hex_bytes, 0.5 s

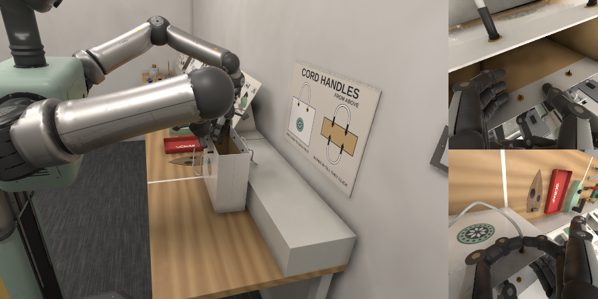R -72 448 971, -2 81 59, -34 -56 76, 0, tips 0 -9 130, 23 84 143, 0 5 131, -23 78 145. L -16 444 975, -28 87 -40, -3 -42 -91, 59, tips 0 41 146, 23 -36 146, 0 -36 147, -23 -31 147. Base. Camera 659, 2 45 89, 100 -4 0

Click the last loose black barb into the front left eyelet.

8177FC7F7800800800FF380079286A8007EE80D80089A8B68007E980F8377F17F38008008008BF8007D57F98008008008008008008007C2801800800800
